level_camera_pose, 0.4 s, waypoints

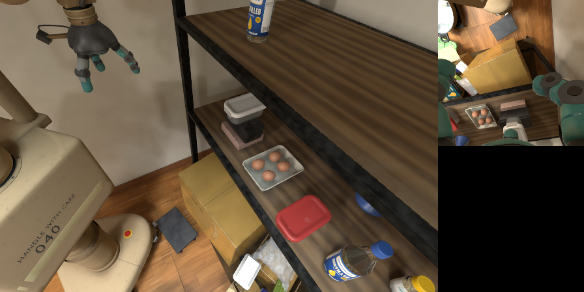R -299 299 512, 0 100 0, 28 0 96, 105, tips 0 -75 120, 33 19 119, -65 38 120. Camera 680, 2 77 64, 100 -3 0
R425575378500600500528500596105t500500500i500500500m500500500

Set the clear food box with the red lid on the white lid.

R425600378500600500528500596105
